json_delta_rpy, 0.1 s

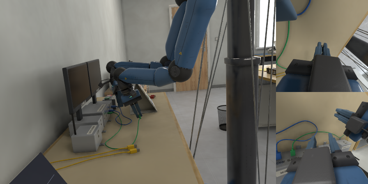R 471 -137 116, -19 46 -87, -33 80 50, 44. L 376 -44 74, -31 -5 -95, -94 -15 31, 8. Base. Camera 309 1036 411, 5 -98 -20, -100 -4 -9

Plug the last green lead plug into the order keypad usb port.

{"left": {"position": {"x": 6.7, "y": -3.7, "z": 0.1}, "rotation": {"roll": -0.9, "pitch": 2.8, "yaw": 7.3}, "grip": 0.00}}
